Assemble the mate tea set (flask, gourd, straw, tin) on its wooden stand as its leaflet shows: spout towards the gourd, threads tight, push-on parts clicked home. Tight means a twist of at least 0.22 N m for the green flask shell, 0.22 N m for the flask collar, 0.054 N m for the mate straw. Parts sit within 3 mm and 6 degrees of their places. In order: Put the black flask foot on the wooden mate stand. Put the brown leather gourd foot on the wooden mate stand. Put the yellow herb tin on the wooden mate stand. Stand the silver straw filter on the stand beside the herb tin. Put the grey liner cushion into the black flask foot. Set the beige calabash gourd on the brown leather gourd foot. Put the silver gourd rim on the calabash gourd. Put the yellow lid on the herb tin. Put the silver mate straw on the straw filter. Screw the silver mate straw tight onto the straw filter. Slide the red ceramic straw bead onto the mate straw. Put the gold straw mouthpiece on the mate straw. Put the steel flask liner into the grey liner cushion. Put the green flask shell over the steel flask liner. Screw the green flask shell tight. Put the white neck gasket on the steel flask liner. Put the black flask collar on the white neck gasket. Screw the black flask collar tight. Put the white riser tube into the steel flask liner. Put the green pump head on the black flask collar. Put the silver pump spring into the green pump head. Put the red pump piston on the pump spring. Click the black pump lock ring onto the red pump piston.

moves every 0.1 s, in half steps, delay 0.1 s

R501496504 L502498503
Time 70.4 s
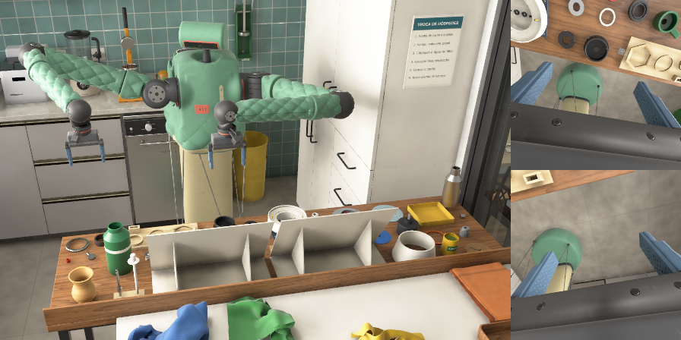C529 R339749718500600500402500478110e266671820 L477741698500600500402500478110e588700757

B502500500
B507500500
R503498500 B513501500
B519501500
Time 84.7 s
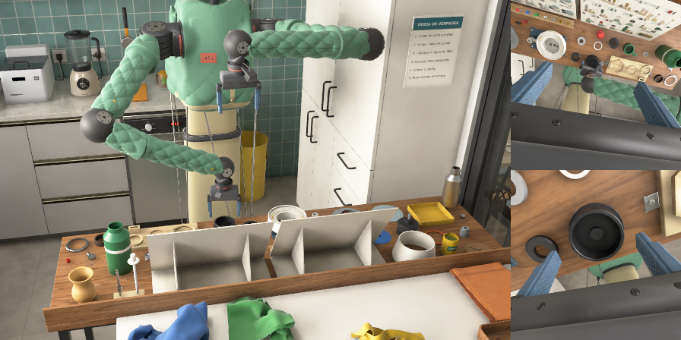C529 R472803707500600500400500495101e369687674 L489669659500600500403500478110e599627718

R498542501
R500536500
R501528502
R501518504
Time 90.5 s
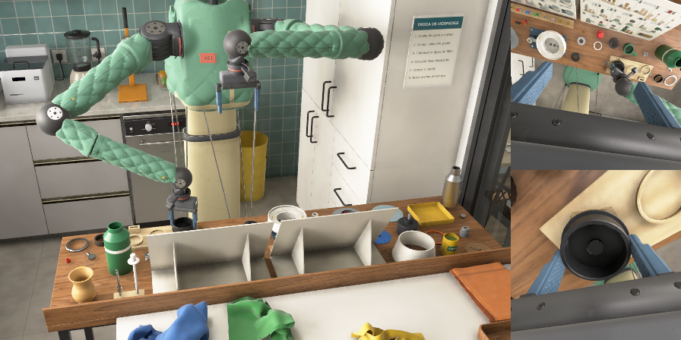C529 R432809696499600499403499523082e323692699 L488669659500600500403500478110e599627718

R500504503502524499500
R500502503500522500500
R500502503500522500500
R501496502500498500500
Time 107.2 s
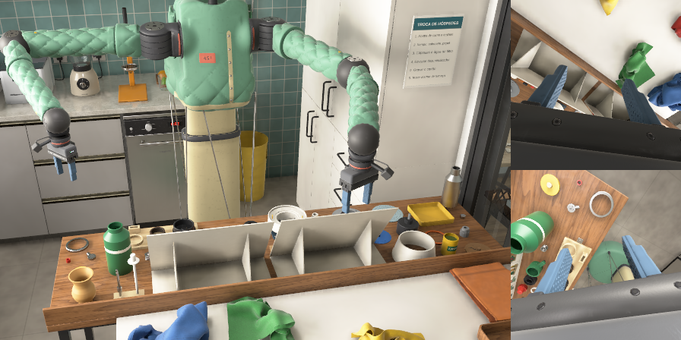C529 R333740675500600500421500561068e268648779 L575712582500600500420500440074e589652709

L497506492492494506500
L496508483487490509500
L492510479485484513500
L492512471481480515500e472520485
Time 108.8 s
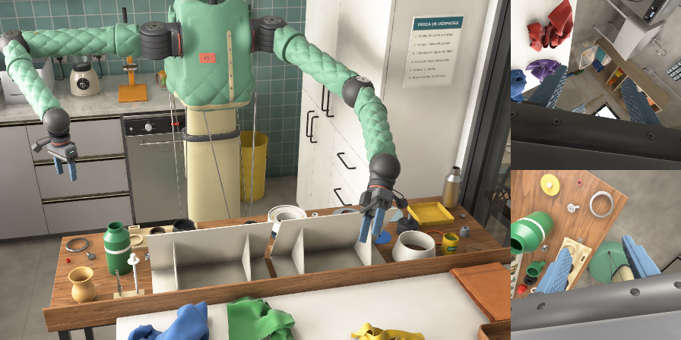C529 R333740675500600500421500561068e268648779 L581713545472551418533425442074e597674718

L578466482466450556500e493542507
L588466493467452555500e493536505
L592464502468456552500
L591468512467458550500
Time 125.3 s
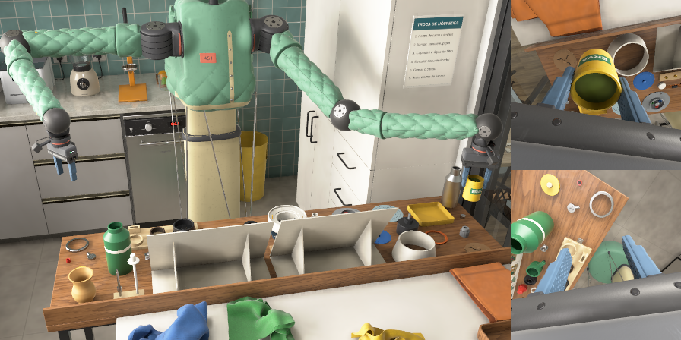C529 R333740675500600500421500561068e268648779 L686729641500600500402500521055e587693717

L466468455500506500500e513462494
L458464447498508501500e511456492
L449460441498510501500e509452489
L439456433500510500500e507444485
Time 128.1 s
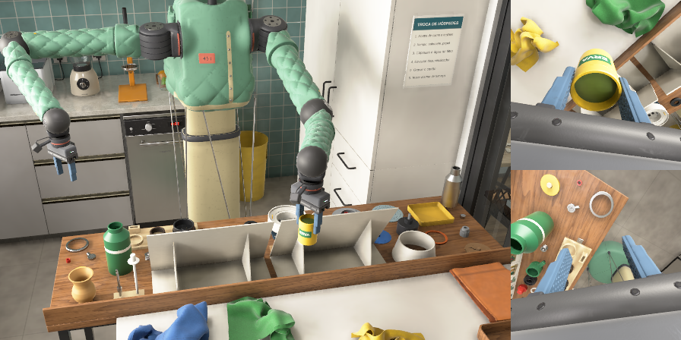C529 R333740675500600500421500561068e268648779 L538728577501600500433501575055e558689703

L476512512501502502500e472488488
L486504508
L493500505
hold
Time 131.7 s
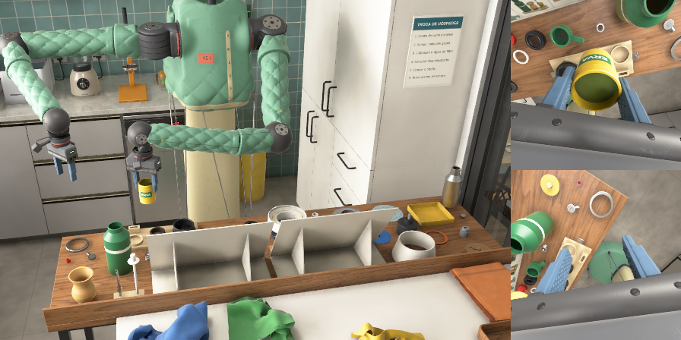C529 R333740675500600500421500561068e268648778 L401751670501600501403500525055e519716709

L437570549500488500500
L450584540500488500500e443536527
L463594531498488501500e455538529
L476600522500488503500e463540531
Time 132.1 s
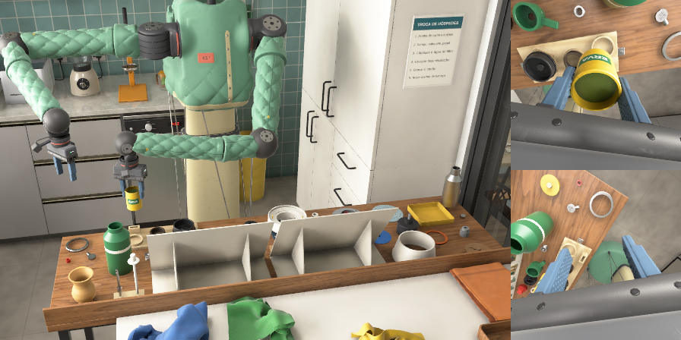C529 R333740675500600500421500561068e268648778 L388768679501600500401501516055e509725715

L488600514501488502500e470538531
L496602508500488500500e473536531
L501598504498490501500e475534530
L502576503498494501500e477524523
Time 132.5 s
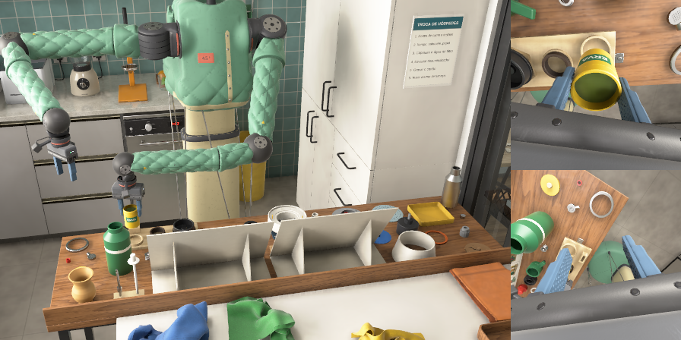C529 R333740675500600500421500561068e268649778 L385790681500600501400500507055e506733722

L502552503498496501500e479514515
L501526502
hold
hold
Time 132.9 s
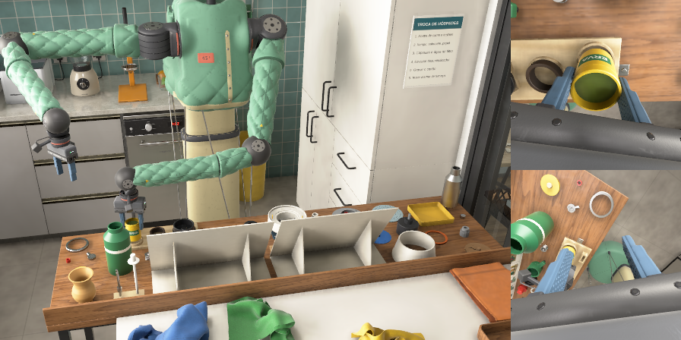C529 R333740675500600500421500561068e268648778 L385801681500600500400500505055e505736724

hold
hold
hold
L503494500
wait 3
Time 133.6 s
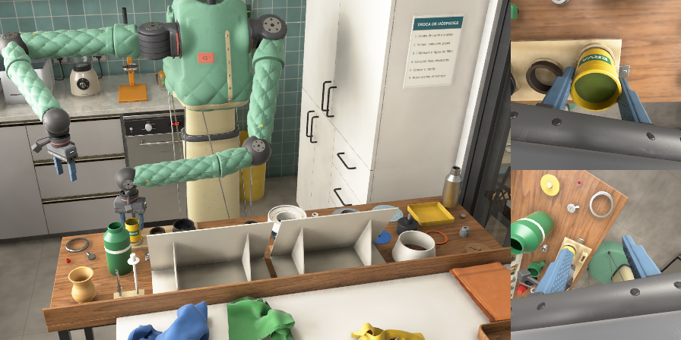C529 R333740675500600500421500561068e268648778 L386800681500600500400500505055e505736724

L502502503
L501508504
L501512504
L501512504
L502512503500500500500
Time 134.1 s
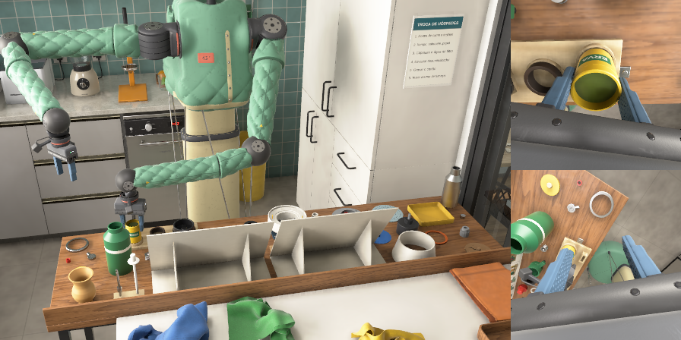C529 R333740675500600500421500561068e268648778 L386803681500600500400500505055e505737725

L501510502
L501504502
hold
hold
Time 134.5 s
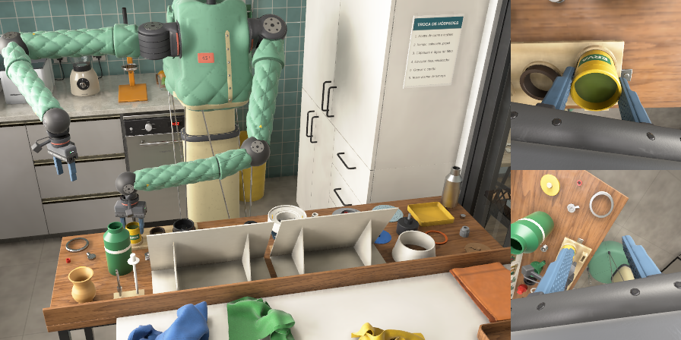C529 R333740675500600500421500561068e268648778 L386805681500600500400500505055e504737725

L502496503500500500510
L502496503500500500509
hold
L501498502
hold
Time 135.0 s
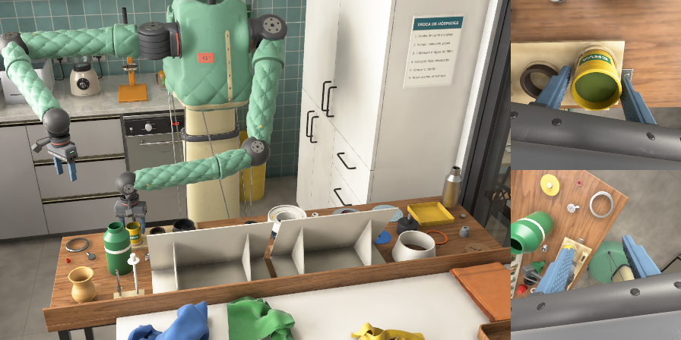C529 R333740675500600500421500561068e268648778 L386805681500600500400500505064e504737725

hold
hold
L501466502
R501502502497498502500 L503436500
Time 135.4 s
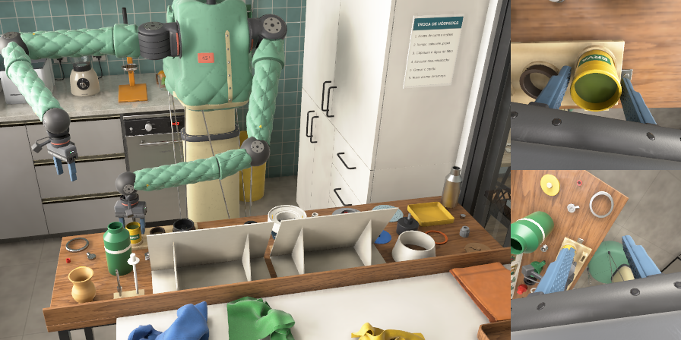C529 R333740675500600500421500561068e268648778 L386803681500600500400500505064e505737725

R501528494478488510500 L512420489e502470474
R501556487459476519500 L524422476e508466470
R502570486454468525500 L534428462e511466470
R502576486453462530500 L541436457
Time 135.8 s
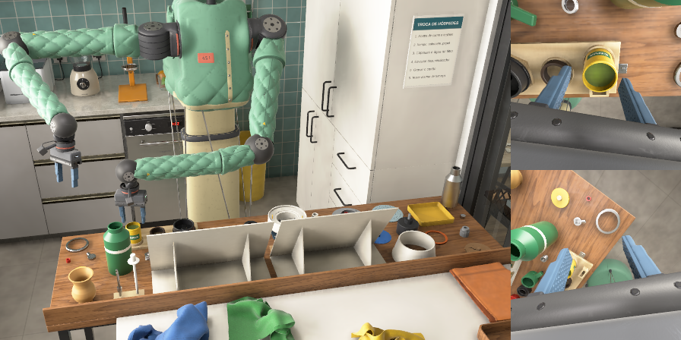C529 R333751672490597476412503548068e268649779 L390787676500600500400500505064e510731719

R505580487456458531462 L543440450
R508586487461452532500 L547438445
R508594487467444530500 L551434440
R512602489478436525500 L556432437
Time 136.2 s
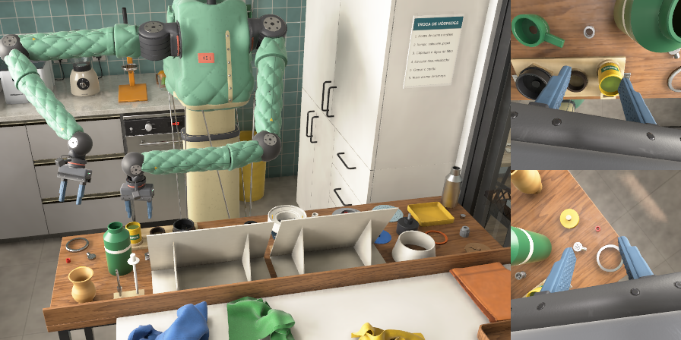C529 R334770668485582446401491515036e269651771 L400774664500600500400500505064e516724714

R514604495490432517500 L556434437e518454470
R519606499497426507500 L556432434e518450470
R520604501505424497500 L554432438e515452472
R521604505508422487500 L557432436
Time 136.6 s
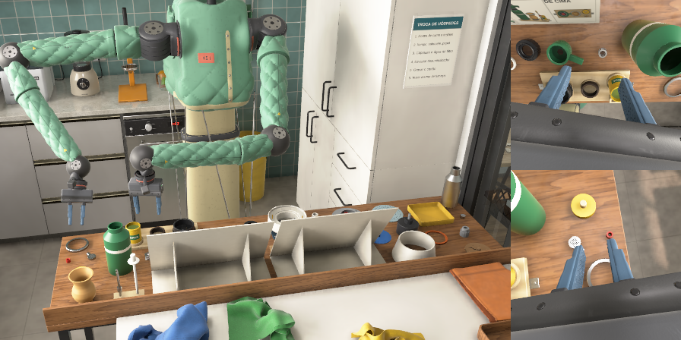C529 R337793667510580441408485464030e272656763 L411761649500600501400500505064e524715709

R521594505508428480500 L558432433
R515570507508446480500 L556434434
R509542506504464485500 L557432436
R505518504501482492500 L559432434
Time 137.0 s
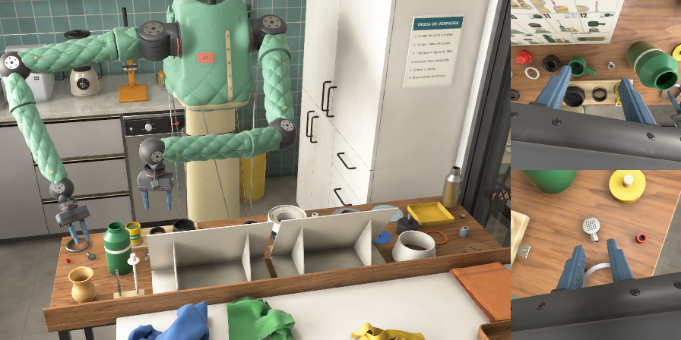C529 R341809667542579456429499429030e275662753 L423747634500600501400500505064e529706704

L559432437
L557430436e500442476
L556434437
L556432434
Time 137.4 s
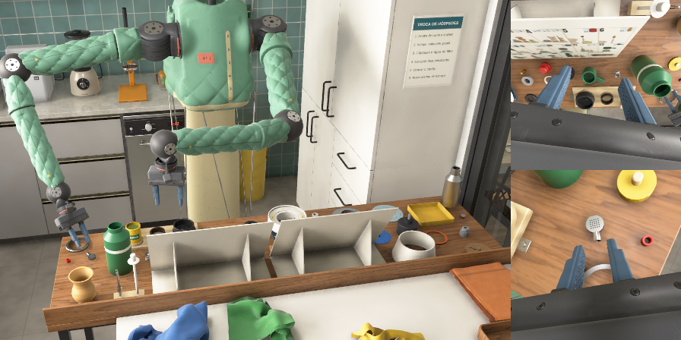C529 R341810668544579458431500428030e275662753 L435733620500600501400500505064e534695700

L556434434
L557436436
L559436434
L557442436
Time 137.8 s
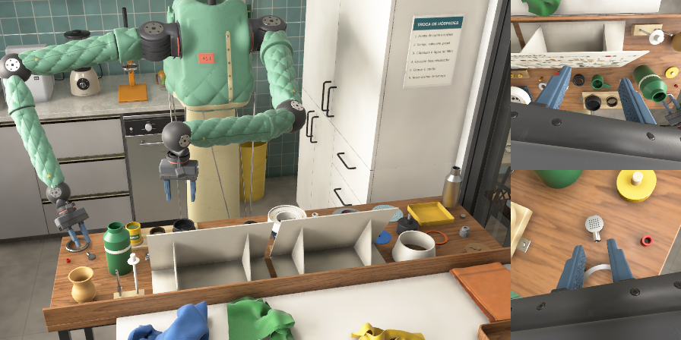C529 R341810667544579458431500428030e276662753 L447720605500600501400500505064e535685697

L552454442e472444485
L541474457
L528492473
hold
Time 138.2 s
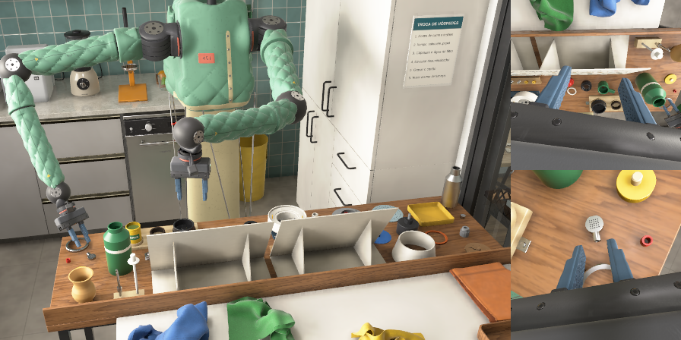C529 R341810667544579458431500428030e276662753 L456714595500600501400500505064e534677695

L503498500
hold
hold
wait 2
L503496505
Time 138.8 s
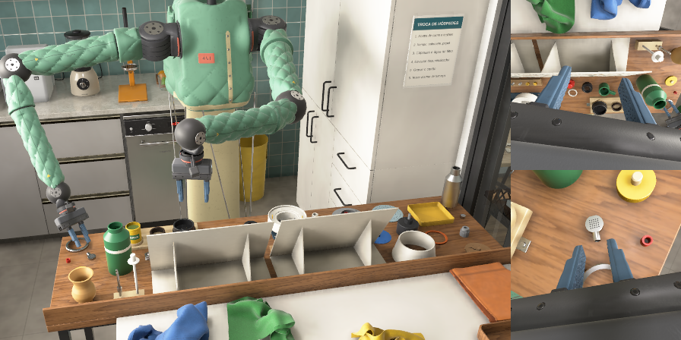C529 R341810667544579458431500428030e276662753 L456714594500600501400500505064e534677695

hold
hold
hold
R508512494
R515528487
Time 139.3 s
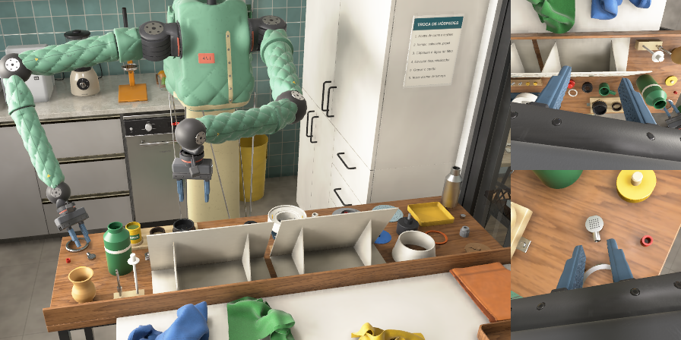C529 R341810667544579458431500428030e276663752 L456714594500600501400500505064e534677695

R520532486
R518526487
R511518492
R509512496 L502496506
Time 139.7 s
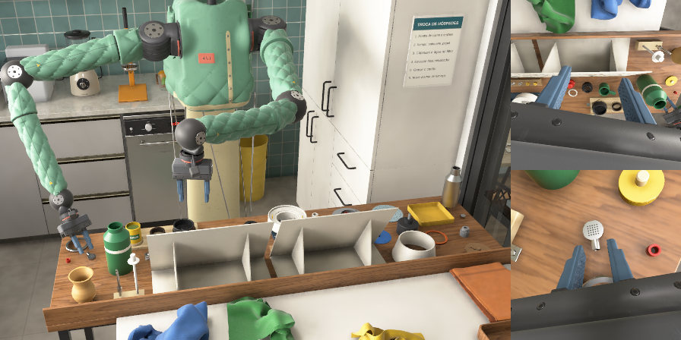C529 R344816663544579458431500428030e278669748 L456715594500600501400500505064e534677695

R506504498
hold
hold
R502498503499500498477
